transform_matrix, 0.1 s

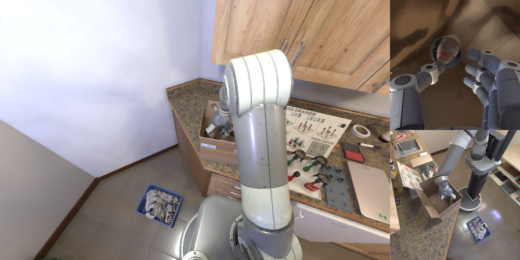R 528 196 1139, -6 7 -100, 64 -76 -9, 40, tips 0 -32 176, 30 31 178, 0 31 178, -30 30 178. Base. Camera 10 178 1849, 57 17 -80, 29 -96 0
matrix: 0.764 0.642 -0.061 0.528 0.645 -0.761 0.071 0.196 -0.001 -0.094 -0.996 1.139; gripper: 0.040; thumb: 0.000 -0.032 0.176; index: 0.030 0.031 0.178; middle: 0.000 0.031 0.178; ring: -0.030 0.030 0.178
base: 0.000 0.000 0.000

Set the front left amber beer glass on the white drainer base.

matrix: 0.765 0.641 -0.058 0.531 0.643 -0.762 0.072 0.194 0.002 -0.093 -0.996 1.125; gripper: 0.039; middle: 0.000 0.030 0.178
